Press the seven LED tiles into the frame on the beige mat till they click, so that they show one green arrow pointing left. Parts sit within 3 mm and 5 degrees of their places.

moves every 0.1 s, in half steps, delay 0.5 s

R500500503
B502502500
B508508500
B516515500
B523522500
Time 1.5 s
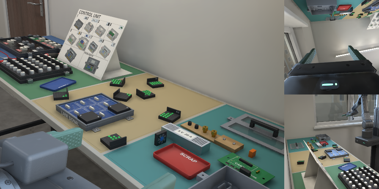C523 R498554315558518579420496560110e428476326

B530529500
B536535500
B541539500
B544543500
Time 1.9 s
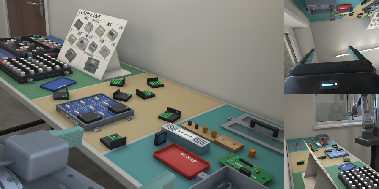C523 R498554320558517579420496560110e427476331

B546545499
B547546499
B547545500
B546544500
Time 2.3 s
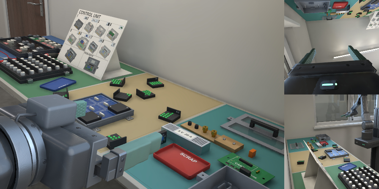C523 R495554341558517579420496560110e425476352

B543541500
B538537500
B533532500
B527526500
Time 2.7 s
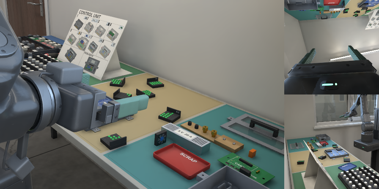C523 R492554370559517579420496560110e422476380

B520519500
B512511500
B505504499
hold
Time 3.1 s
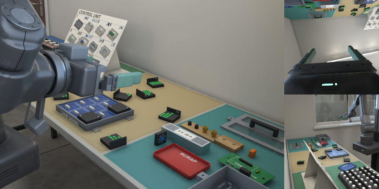C523 R490554394559518579420496560110e420476404

hold
hold
hold
R499506510499502504460
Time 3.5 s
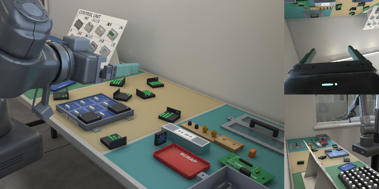C523 R489554402559518579420497560110e419476412

R501514516497502508460
R503526525493504516460
R503540537490506524500
R503556551487508532500
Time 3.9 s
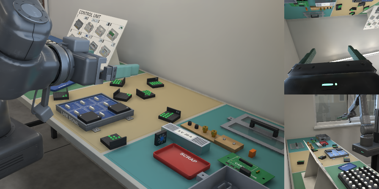C523 R489554401559517579420496560110e419476412

R503568559483508537460
R500574562479508538460
R497576562477508537467
R496576561476508532500
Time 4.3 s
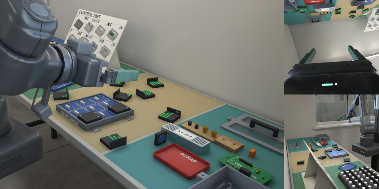C523 R489560406558528576423490563095e418475416

R496574558474508528500
R494572557474508525500
R494568557473506521500
R493566555470504515500
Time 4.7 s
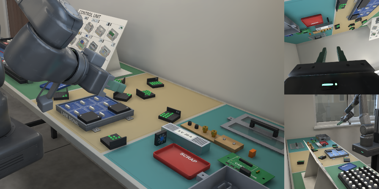C523 R490576419552553567432479570022e418473426

R493564552470502513500
R493558549473500507500
R496550544476500504500
R496538535479500501500
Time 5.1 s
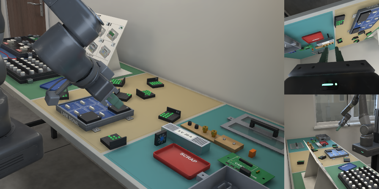C523 R489592432542574552440480577022e419472433

R494530528484498499500
R496520518490498499500
R497510511494500500500
hold
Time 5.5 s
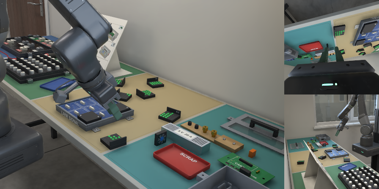C523 R488605442537586535441493580022e424472440

R499500501
hold
hold
R503512508
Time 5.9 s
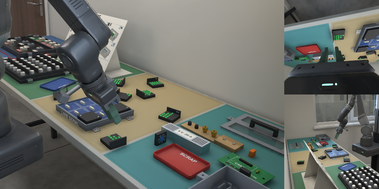C523 R487610447537589528440500580022e427473444

R508526514
R513542518
R514552520
R513556518
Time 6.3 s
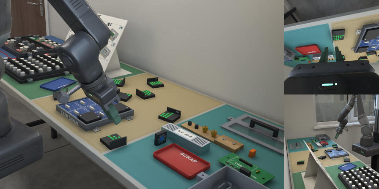C523 R487610447537589528440500580022e427473444

R507552513
R504540507
R500530503500500500478
R497518500
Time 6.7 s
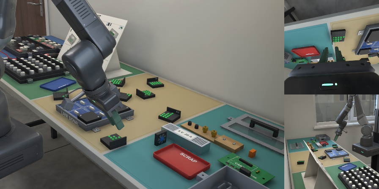C523 R490619451537589528440500580022e439478444

R497508500
hold
R499500501
hold
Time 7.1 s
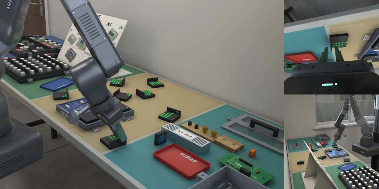C523 R492628452537589527440500580022e451484443

hold
R499486501
R497470503500498500500
R491452508499492499500
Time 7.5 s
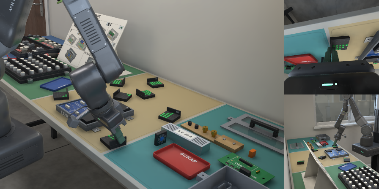C523 R492630452537589528440500580003e452485442

R484440518499484499500
R473442538500466500500
R462454558500448500500
R452468571500436500500
R446476576500428500500
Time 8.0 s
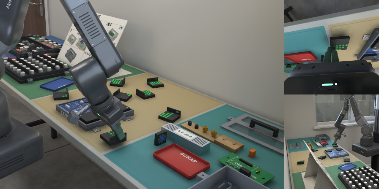C523 R491624453537589528438500579003e445481445

R445484580501426501500
R443490582501426501500
R443494582503424500500
R445496580503424500500
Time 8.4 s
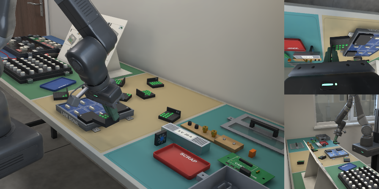C523 R483613465525589539415501552003e432475449

R445498580500426500500
R446502579500428500500
R453508569500438500500
R462514555501450501500
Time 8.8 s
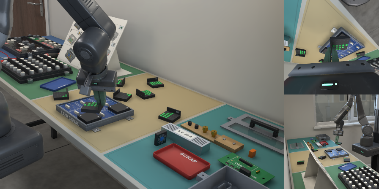C523 R471611482499589546400501497003e430475455

R474518534501466501500
R487522516500484500500
R494518506500494500500
R499510501
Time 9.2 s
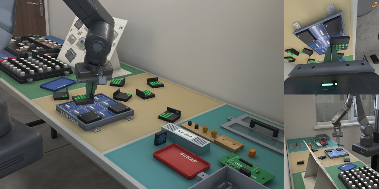C523 R460612499476589539415501447003e431477466

R499504499
hold
hold
hold
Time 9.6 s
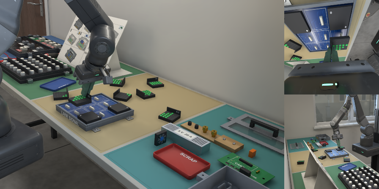C523 R456616504470589534425500433003e434480472

hold
hold
R499498499
hold
hold
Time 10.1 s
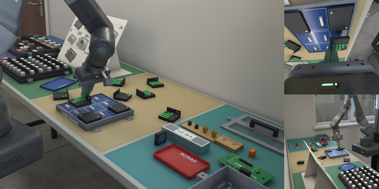C523 R456616504470589535425500434003e435480472

R497510497
R496520496503500500500
R496524499
R499524499500500500500
R497522500
R499516501
R499512499
R499508499
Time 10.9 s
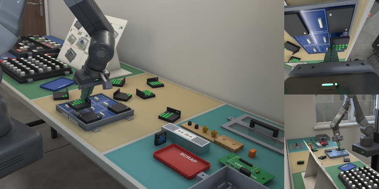C523 R456620503470588536425501434003e438482474

R499504499
hold
hold
R497500500500500500539
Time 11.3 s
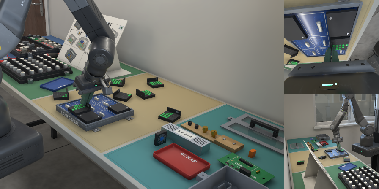C523 R456624503469588535425501433003e442484476

hold
hold
hold
hold
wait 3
